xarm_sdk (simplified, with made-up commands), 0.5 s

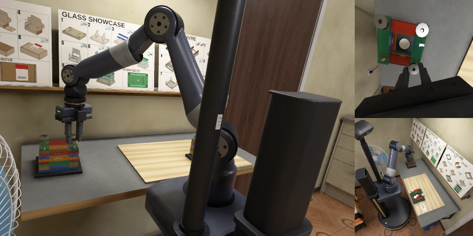R 419 340 127, 1 1 -100, 39 -92 0, 27. Base. Camera -428 488 463, 80 -54 -26, -52 -84 14
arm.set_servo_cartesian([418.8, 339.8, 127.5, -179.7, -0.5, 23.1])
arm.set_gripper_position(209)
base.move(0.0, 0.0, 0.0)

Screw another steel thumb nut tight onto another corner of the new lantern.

arm.set_servo_cartesian([418.6, 338.7, 117.2, -179.8, -0.5, 23.1])
arm.set_gripper_position(139)
base.move(0.1, 0.0, 0.0)
